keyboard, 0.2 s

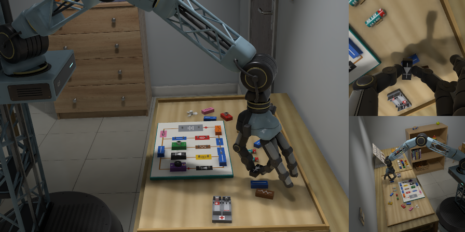R 197 631 961, 1 100 -1, 78 -1 -63, 15, tips 0 -20 176, 30 96 175, 0 19 177, -30 108 170. Base. Camera 708, -2 43 90, 100 6 0

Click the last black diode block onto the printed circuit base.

> a43 r1 w24 e18 x15
